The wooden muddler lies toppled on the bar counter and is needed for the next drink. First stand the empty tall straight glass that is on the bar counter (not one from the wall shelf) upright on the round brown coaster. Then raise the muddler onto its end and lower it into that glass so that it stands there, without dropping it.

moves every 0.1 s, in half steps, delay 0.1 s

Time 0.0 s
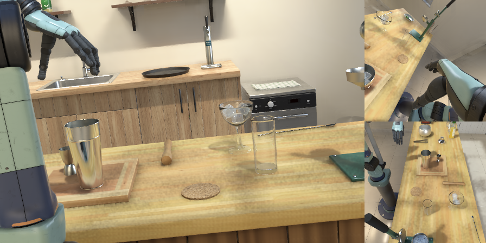C514 R434530508500600500600500500096t515488623i521606624m504606625r487607622l472604602e433506418

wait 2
Ri501500500r500489501l500498501
Ri502500500m501500500r500458494l502476507
Ri502500500m502500500r502437467l506446496
Rm502500500r503451448l507440468
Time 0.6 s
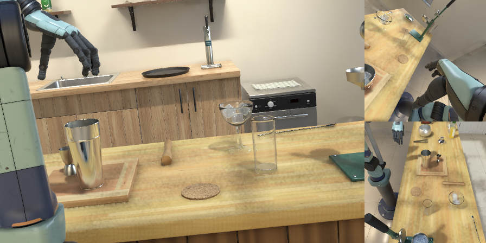C514 R434530508500600500600500500096t515488623i523605624m505606625r487575620l473588608e433506418

Rl505463455
Rl501490466
Rl500500486
Rr500500495l500501494
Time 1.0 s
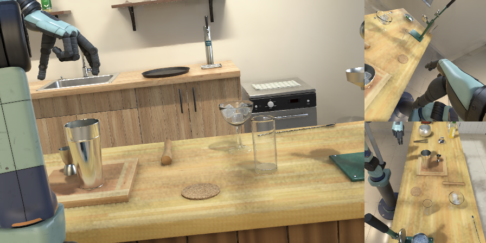C514 R434530508500600500600500500096t515488623i523606624m506606625r490540571l478538564e433506418

R500500502
R504500510
R509502522500498498500
R518504541500496496500
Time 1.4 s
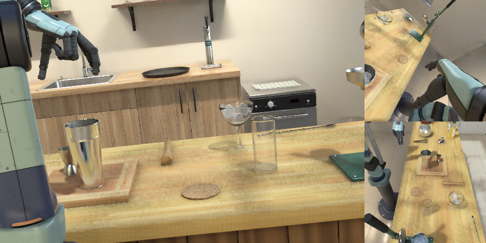C514 R435530509500600500600500501096t515488623i523606624m506606625r490540566l479539560e433506418

R527506559498496494500
R538508576498494494500
R552512591498494494500e524506579
R565516603498492494500e534512586
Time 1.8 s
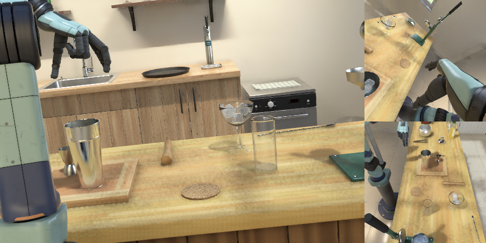C514 R440531520503600499600497504096t515488623i523606624m506606625r490540566l479539560e434506426

R581524612500492494500e546518594
R595530617500492496500e553524597
R613538617500494496500e563532599
R631544616500494498500e573542598
